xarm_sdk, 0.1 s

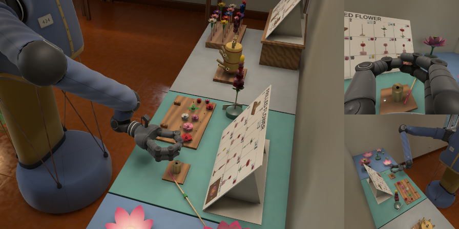R 859 -301 128, 98 -18 0, -18 -98 0, 0, tips 0 -8 158, 15 6 160, -15 6 160. Camera 1182 -1127 981, -31 72 -62, 92 40 1
arm.set_servo_cartesian([859.2, -301.1, 128.0, -68.8, -89.9, -121.7])
arm.set_gripper_position(0)
arm.move_thumb(0.0, -8.2, 157.9)
arm.move_index(15.2, 5.9, 159.6)
arm.move_middle(-15.2, 6.0, 159.5)

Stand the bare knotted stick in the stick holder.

arm.set_servo_cartesian([867.1, -309.0, 118.7, -169.1, -83.0, -24.2])
arm.set_gripper_position(34)
arm.move_thumb(0.0, -17.3, 158.9)
arm.move_index(15.2, 15.0, 160.1)
arm.move_middle(-15.2, 15.1, 160.1)
